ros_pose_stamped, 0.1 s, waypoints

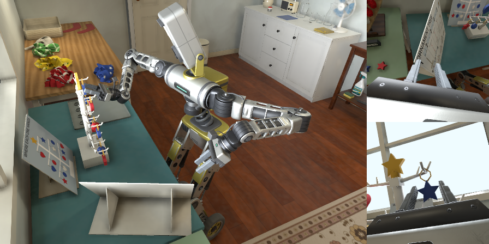R 435 -376 358, 86 -20 47, -22 -98 0, 54. L 321 364 317, 59 -37 -72, -58 -81 -5, 36. Base. Camera 833 878 1026, -52 -62 -58, -78 63 2
right_pose: {position: {x: 0.4349, y: -0.3756, z: 0.3576}, orientation: {x: 0.513, y: -0.058, z: 0.851, w: 0.095}}
right_gripper: {position: 0.0539}
left_pose: {position: {x: 0.3205, y: 0.3645, z: 0.3170}, orientation: {x: 0.880, y: -0.290, z: 0.365, w: 0.092}}
left_gripper: {position: 0.0359}
base: {forward: 0.0000, left: 0.0000, turn_left: 0.000}

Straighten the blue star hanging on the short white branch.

right_pose: {position: {x: 0.4333, y: -0.3749, z: 0.3612}, orientation: {x: 0.513, y: -0.058, z: 0.851, w: 0.096}}
right_gripper: {position: 0.0484}
left_pose: {position: {x: 0.3205, y: 0.3645, z: 0.3170}, orientation: {x: 0.880, y: -0.291, z: 0.365, w: 0.092}}
base: {forward: 0.0001, left: -0.0001, turn_left: 0.000}
